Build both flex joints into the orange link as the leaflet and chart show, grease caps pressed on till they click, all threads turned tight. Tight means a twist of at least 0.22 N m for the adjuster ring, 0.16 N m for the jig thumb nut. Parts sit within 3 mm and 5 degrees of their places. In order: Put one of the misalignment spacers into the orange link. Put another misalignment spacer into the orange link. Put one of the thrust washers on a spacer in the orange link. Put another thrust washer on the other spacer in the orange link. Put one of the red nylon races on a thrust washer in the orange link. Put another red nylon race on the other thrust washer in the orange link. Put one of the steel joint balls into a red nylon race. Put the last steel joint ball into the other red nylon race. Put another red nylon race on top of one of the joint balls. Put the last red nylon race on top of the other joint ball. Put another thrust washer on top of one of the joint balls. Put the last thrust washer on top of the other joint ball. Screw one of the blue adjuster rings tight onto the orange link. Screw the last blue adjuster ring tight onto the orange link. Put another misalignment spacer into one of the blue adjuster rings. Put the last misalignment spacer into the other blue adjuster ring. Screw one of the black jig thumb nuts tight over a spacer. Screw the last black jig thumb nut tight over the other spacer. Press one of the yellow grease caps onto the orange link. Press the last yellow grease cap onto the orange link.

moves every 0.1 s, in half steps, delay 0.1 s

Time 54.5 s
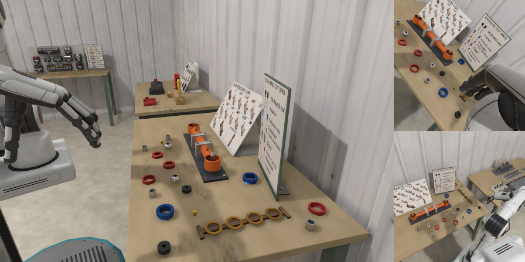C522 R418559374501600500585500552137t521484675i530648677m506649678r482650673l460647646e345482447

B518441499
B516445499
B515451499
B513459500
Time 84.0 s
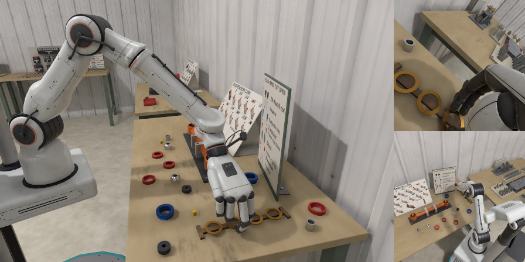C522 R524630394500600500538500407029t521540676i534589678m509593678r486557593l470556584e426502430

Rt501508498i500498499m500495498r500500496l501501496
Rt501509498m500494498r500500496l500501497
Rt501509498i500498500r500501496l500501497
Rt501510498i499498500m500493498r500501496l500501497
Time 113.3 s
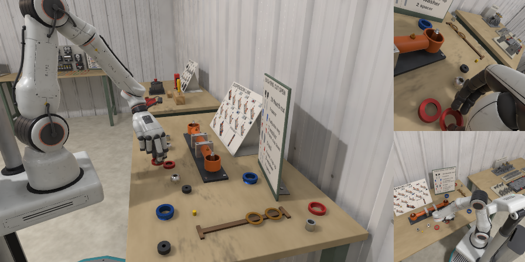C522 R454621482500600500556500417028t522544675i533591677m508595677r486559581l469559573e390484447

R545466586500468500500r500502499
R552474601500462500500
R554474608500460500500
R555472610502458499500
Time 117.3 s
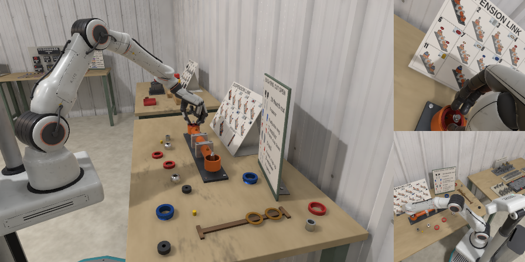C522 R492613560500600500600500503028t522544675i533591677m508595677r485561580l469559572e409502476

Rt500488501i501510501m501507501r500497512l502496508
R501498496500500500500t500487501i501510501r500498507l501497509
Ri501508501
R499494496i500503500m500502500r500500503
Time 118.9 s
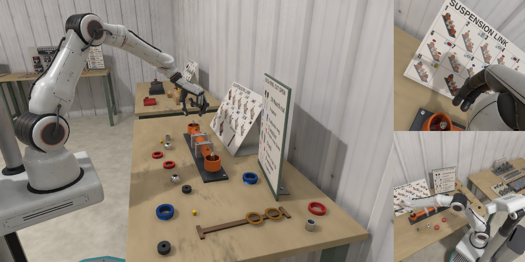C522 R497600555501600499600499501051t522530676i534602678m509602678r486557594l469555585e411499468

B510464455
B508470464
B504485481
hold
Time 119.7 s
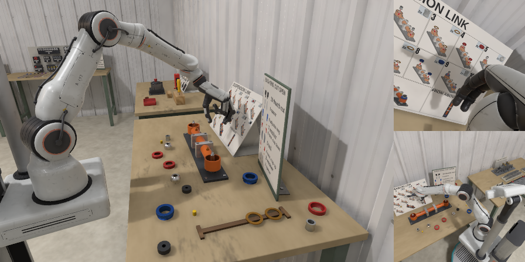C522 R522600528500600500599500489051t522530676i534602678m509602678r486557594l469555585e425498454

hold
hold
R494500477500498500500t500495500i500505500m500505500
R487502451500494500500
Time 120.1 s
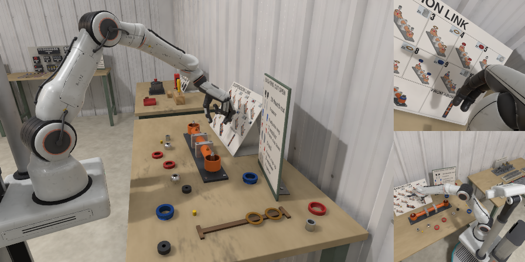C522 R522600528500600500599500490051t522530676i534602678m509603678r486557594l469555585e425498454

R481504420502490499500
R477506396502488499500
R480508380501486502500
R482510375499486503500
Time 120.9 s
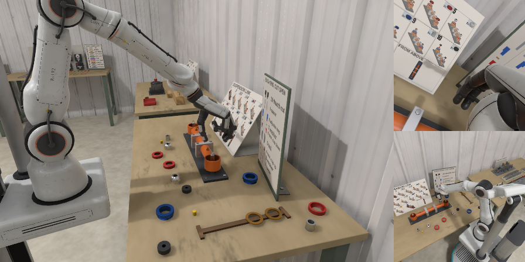C522 R516605478500600501599500511060t522526676i534607678m509607678r486557594l469555585e409484425

R504508389498490501500
R505506405498490501500
R506504420498490501500
R509504433499492498500
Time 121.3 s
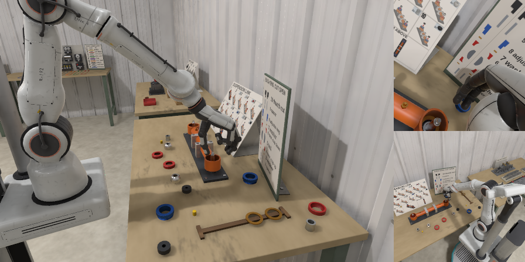C522 R517606457500600501598500519060t522526676i534607678m509607678r486557594l469555585e406482419

R508504438500494500500
R509504440498494501500
R509504442498492501500
R511506441498492501500
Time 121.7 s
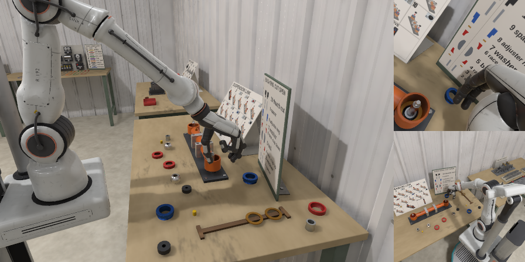C522 R519608444500600500597500525060t522526676i534607678m509607678r486557594l469555585e407482417

R516506437500492500500
R519506432500492500500
R526508421499490498500
R536512407499486498500
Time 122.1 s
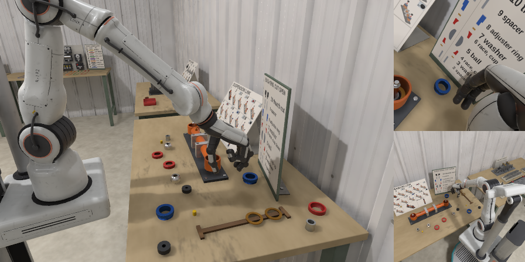C522 R524609429500600501595500531060t522526676i534607678m509607678r486557594l469555585e412483414

R551514396498484501500
R564514397498482501500
R575514404500482500500
R584514418499482498500
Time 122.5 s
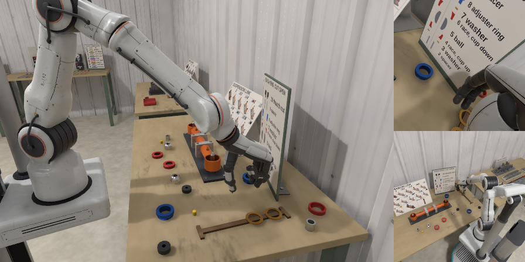C522 R538613407499600500590501544060t522526676i534607678m509607678r486557594l469555585e428490406

R589514438499484498500
R589512459499486498500
R591510475499486498500
R588510491499486496500
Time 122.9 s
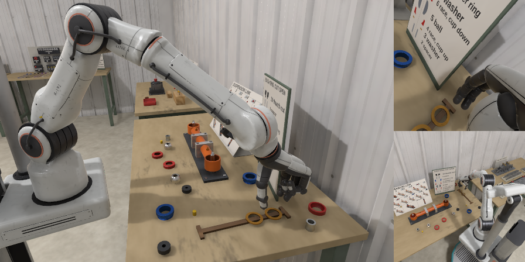C522 R557616396498600500584501555060t522526676i534607678m509607678r486557594l469555585e446503398

R585508502499488496500
R582506512501490496500
R579504519501492496500
R575504527499492496500
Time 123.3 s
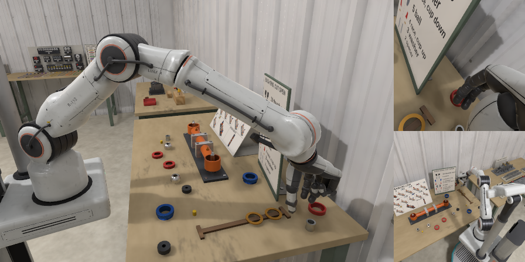C522 R576618398498600500578501562060t522526676i534607678m509607678r486557594l469555585e460518396

R567504530499494496500
R561504530501496496500
R553502530501496496500
R543500527501496497500
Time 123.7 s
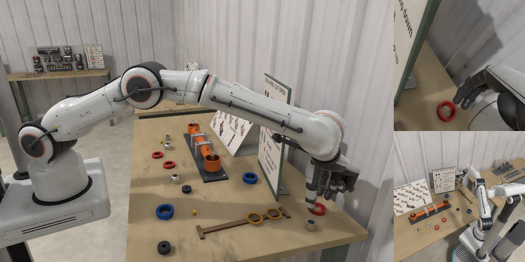C522 R588619402499600500576501565060t522526676i534607678m509607678r486557594l469555585e467530397

R530498519
R514498510
hold
hold
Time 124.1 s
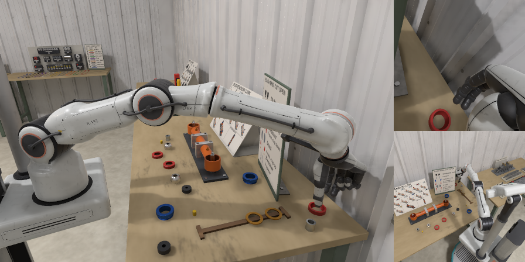C522 R594620406499600500575501567060t522526676i534607678m509607678r486557594l469555585e472541398

R498496501499500498500
hold
hold
R497496503
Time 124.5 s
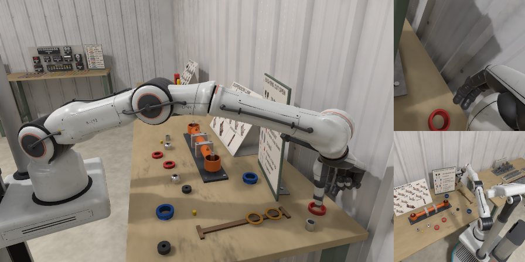C522 R594620406500600500575500567060t522526676i534607678m509607678r486557594l469555585e472541398

hold
R497496503
hold
hold
R494504506t500503500i500498500m500498500
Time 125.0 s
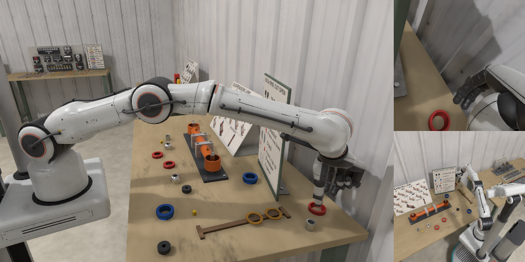C522 R594619406500600500575500567060t522526676i534607678m509607678r486557594l469555585e472540399

R491512511t500506500i500495500m500495500
R491520516i500495500m500495500
R492526513t500504500i500495500m500495500
R493532509t500504499m500498499r500500499l501501499
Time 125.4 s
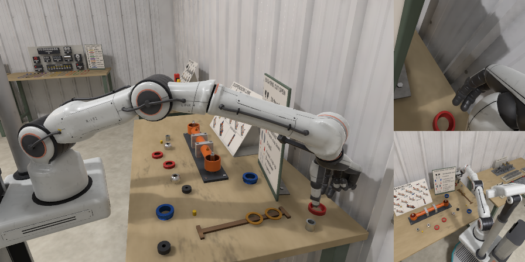C522 R593623408500600500575500567050t522531676i534602678m509602678r486557594l469555585e472539399

R495532504t499500500i500499500m500499500r500501500l501500500
R498524501t500502500i500498500m500498500l501500500
R498512501t500508499i499495499m500495499r500501496l500501497
R498502501t500500501i500499500m500499500r500499500l500501500
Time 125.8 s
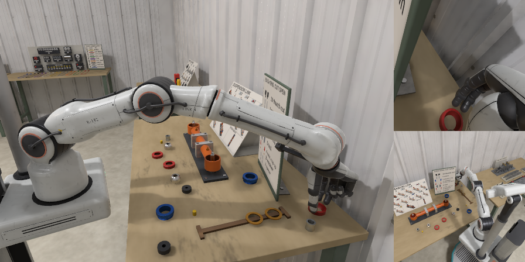C522 R592630409499600500575500566045t522534676i534599678m509600678r486558594l470555584e472540400

Ri500502500m500502501r500499501l500500501
Rt500495501i501503500m500503501
Rt500498500i500502500
R496498501t500504500i500497500m500497500
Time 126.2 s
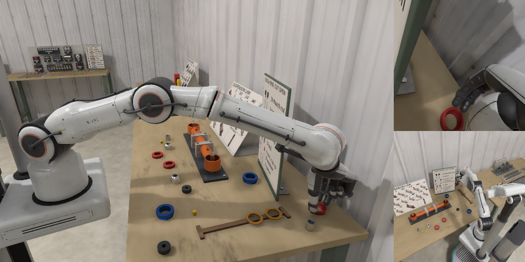C522 R592630409500600500575500567046t521533677i534600678m509600678r486557594l470556585e472540400

Rt500510500i500491500m500491500
Rt500513500i500489500m500488500
Rt500501500i500501500m500500499
Rt500504498i499501499m500499498r500501499l501500499
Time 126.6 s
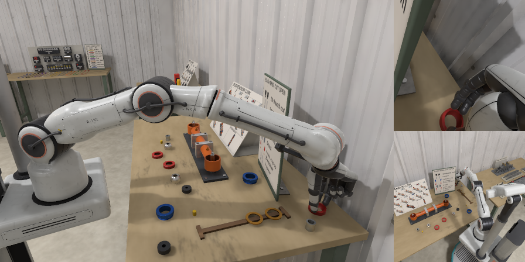C522 R592629409500600500575500566031t521541677i534592678m509594679r486557594l470556585e472540400

Rt501504498r500500496l501500496
Rt501509498i500494499m500494499r500500496
Rr500500496l501500496
Rt501509498i500495499m499493498r500500496l501501496
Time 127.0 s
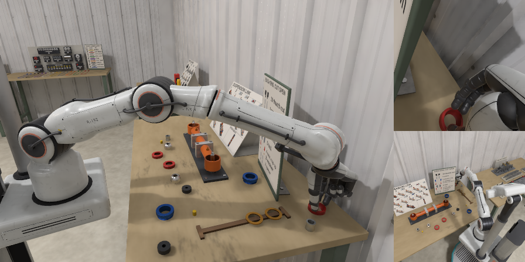C522 R592629409500600500575500566029t522543676i534592677m509594678r486557590l470556581e472540400

Rt501510498m499493498r500501496
Rt501511498i499497500m500493498r500501496l500501497
R498498501t501512497i499496499m500492497r500501496l500501497
R496482501t501513496l500501497
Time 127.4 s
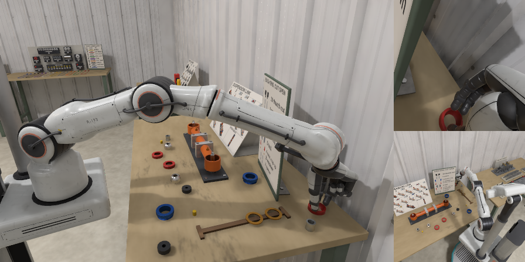C522 R592629409500600500575500566027t521544676i533590677m509594678r486557584l470557576e472540400

R494462500r499501497l500501497
R484446495500504500500
R472446493500508500500r499502498l500501498
R458462489500512500500
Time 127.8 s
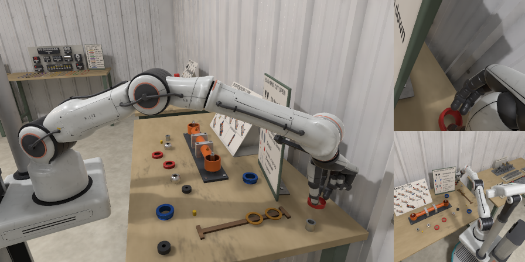C522 R590621408500600500576500565027t521544676i533590677m509594678r486558581l469558573e470535400

R447478487500516500500
R440488485500518500500r500502499
R435488484498518501500
R429488484499520503500
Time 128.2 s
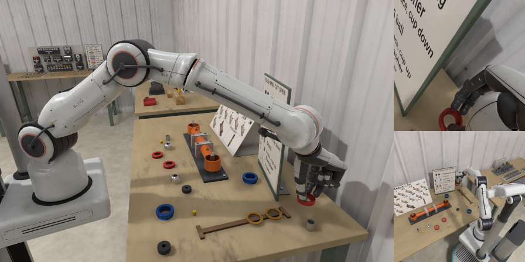C522 R577617405501600500585499553027t521544676i533590677m509594678r486561580l469559572e457514401

R425488486501520502500
R419486486499522503500
R411484486499524503500
R406482490499526503500
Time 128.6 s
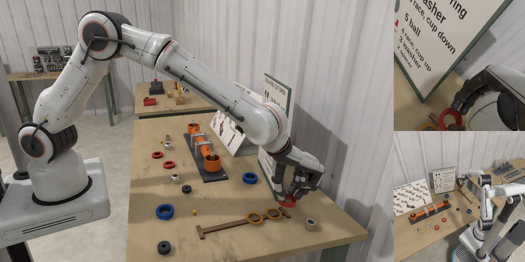C522 R562615402501600500592499540027t521544676i533590677m509594678r486561580l469559572e447503402

R399484495499526503500
R396482506499528503500
R396480517499528503500
R407480530499526503500
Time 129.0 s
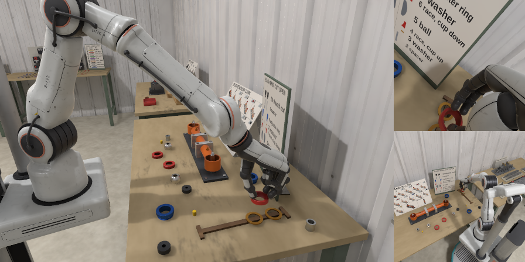C522 R540611401501600501598499518027t521544676i533590677m509594678r486561580l469559572e428490406

R423482541499522503500
R442486546499516504500
R456486545499512504500
R466488543499510504500
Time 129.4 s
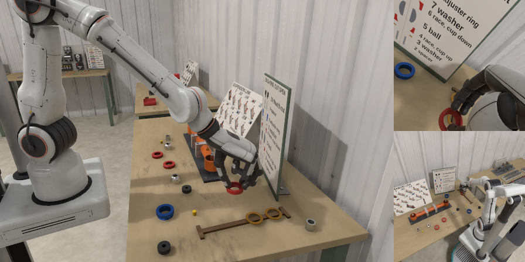C522 R523607411501600500600499501027t521544676i533590677m509594678r486561580l469559572e407482413

R473488545499508503500
R477490550499508503500
R479488556501508502500
R480488564501508502500
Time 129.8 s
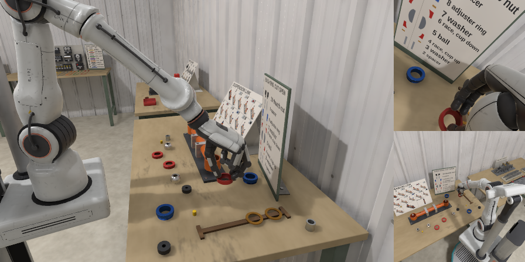C522 R518605422500600500600500494027t521544676i533590677m509594678r486561580l469559572e400481415

R480488577501508502500
R483486591500508500500
R484484607500506500500
R487486617501506502500
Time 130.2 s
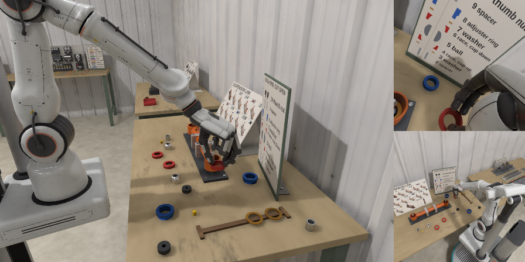C522 R514602442501600499599499488027t521544676i533590677m509594678r486561580l469559572e397481416

R491488620
R493492608503502501500
R494496576
R496500544
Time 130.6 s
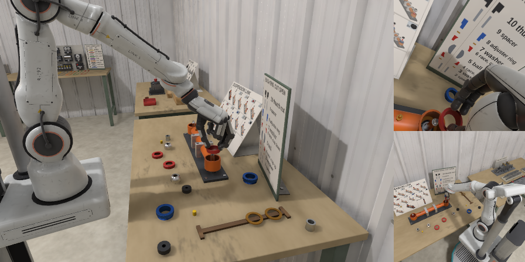C522 R512600464500600499599499485027t521544676i533590677m509594678r486561580l469559572e402482421

R498500518
hold
hold
hold
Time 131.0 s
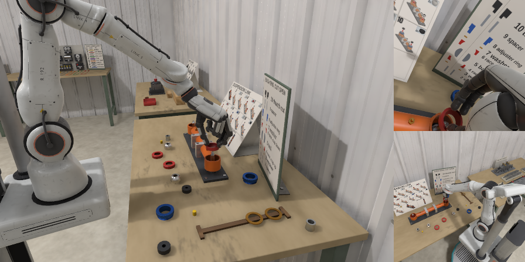C522 R512600467500600500599500486027t521544676i533590677m509594678r486561580l469559572e403482422

hold
hold
R501500496
R501502496
hold
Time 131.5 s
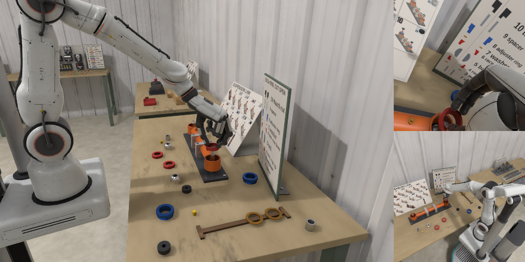C522 R512600467500600500599500486027t521544676i533590677m509594678r486561580l469559572e403482422

hold
hold
R497506497
R497516497
R499526496
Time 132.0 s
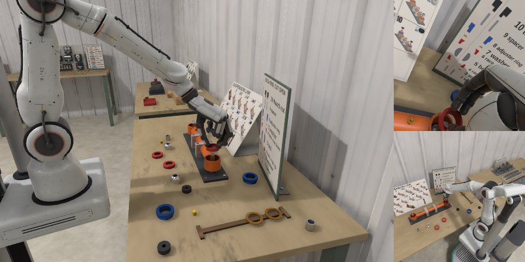C522 R512602466500600500599500486027t521544676i533590677m509594678r486561580l469559572e404482422

R499532498
R497530499
R497522499
R499518498
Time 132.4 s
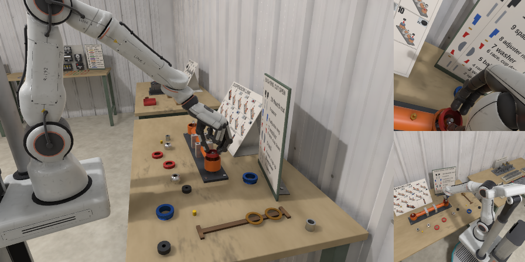C522 R512608466500600500599500486027t521544676i533590677m509594678r486561580l469559572e407483424

R499514498
R499514498
R497516499
R497510499
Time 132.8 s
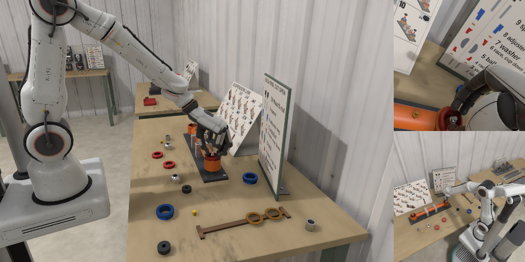C522 R512612466500600500599500486027t521544676i533590677m509594678r486561580l469559572e409484425

hold
hold
R499500498t501512497
Rt501505498i500501500m500497498r500499502l501499502
Rt500491500i500511501m500507500r500497509l501497508
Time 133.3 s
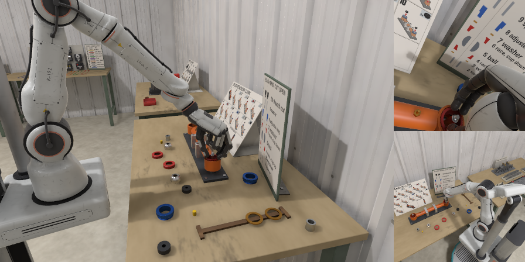C522 R512613466500600500599500486027t521544676i533590677m509593678r486561580l469559572e409484426

Rt500482501i500515501m500514500r500498507l501498507
R499498498t500481501i500517501m500514501r500498510l501498509
R499496498r500499507
R497478499t500496500i500504500r500499504
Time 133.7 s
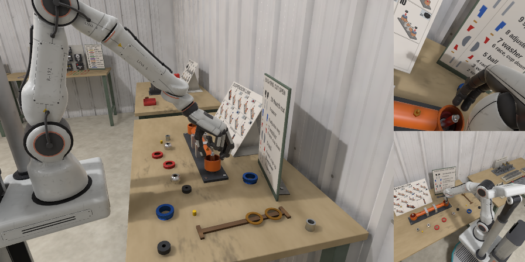C522 R512613466500600500599500486056t522528677i533605678m509606678r486558589l470556581e409484426

R495460498500502500500i501500500r500500501l500500501
R485454494500510500500i500499500
R470462491500518500500i500499500
R441486482498534501500
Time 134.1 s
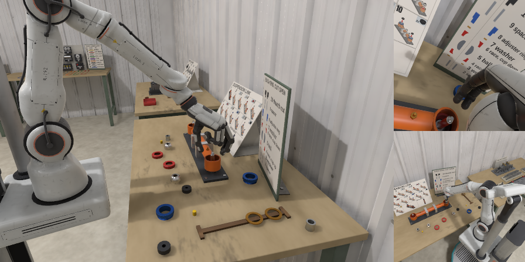C522 R511606466500600500598500483063t521524677i534609678m509608678r486557593l470555584e405482423

R417510474498550501500
R401534471498560501500
R396550468499564503500
R393556467499564503500
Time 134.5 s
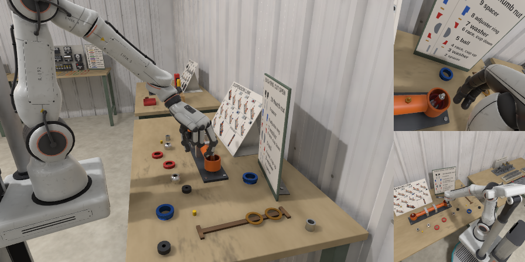C522 R494607461501600500587499451063t521524677i534608678m509608678r486557593l470555584e398481421

R400552469499560503500
R424540476499546504500
R452526485499530504500
R478514491499514504500
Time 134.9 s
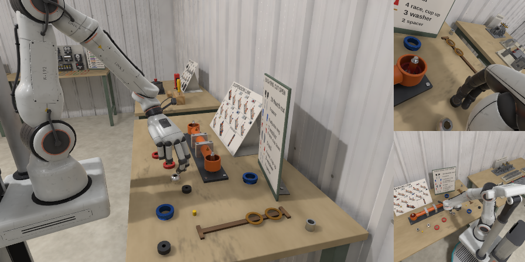C522 R474618455502600501558499419063t521524677i534608678m509608678r486557593l470555584e399482425

hold
R499500498
hold
R501500497t500503500i500497500m500497500
